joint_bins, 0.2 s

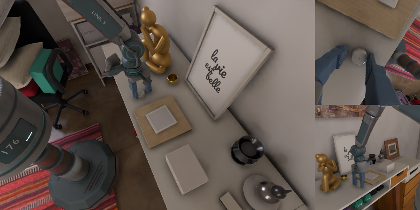R joints -41 57 95 -2 34 -99, 449 359 19, -6 -9 -99, -60 -79 11, 49. Torso joints 344. Camera 726 3 604, -24 48 -84, 93 36 -7

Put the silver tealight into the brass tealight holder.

128 128 128 128 129 128 97 128
